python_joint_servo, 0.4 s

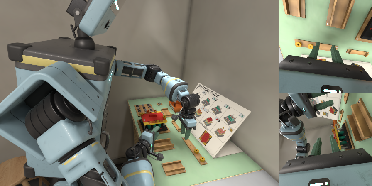R joints 49 31 -98 115 -67 -41 13, 326 70 132, 61 80 0, 0 0 -100, 28. L joints 90 20 -99 83 -99 76 -111, 487 85 86, -1 0 -100, -9 100 0, 38. Torso joints 502. Base. Camera 183 -563 633, 7 91 -40, 100 -8 0
right.servo_j([0.856, 0.534, -1.716, 2.011, -1.162, -0.714, 0.227])
right.gripper.move(0.028)
left.servo_j([1.563, 0.354, -1.722, 1.441, -1.735, 1.330, -1.931])
left.gripper.move(0.038)
torso.move(0.502)
base.move(0.000, 0.000, 0.000)

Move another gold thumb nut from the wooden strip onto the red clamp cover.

right.servo_j([0.856, 0.532, -1.717, 2.011, -1.160, -0.714, 0.224])
left.servo_j([1.497, 0.096, -1.701, 1.000, -1.724, 1.293, -1.917])
